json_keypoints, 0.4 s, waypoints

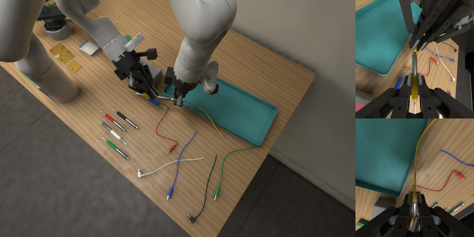R 482 -459 103, -20 6 -98, -30 -95 0, 10. L 399 -424 97, 48 -52 -71, -27 -86 44, 11. Camera 456 -775 654, 3 40 -92, 99 -12 -2
{"right": {"points": [505.5, -466.9, 220.5, 486.5, -445.3, 103.1, 477.6, -473.7, 103.1]}, "left": {"points": [341.4, -362.3, 182.4, 394.6, -437.6, 104.1, 403.0, -411.3, 90.6]}}

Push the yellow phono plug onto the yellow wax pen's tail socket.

{"right": {"points": [505.1, -466.1, 220.3, 487.8, -438.0, 103.0, 474.8, -478.9, 103.0]}, "left": {"points": [342.4, -362.3, 182.3, 397.4, -433.1, 101.9, 403.0, -416.0, 93.1]}}
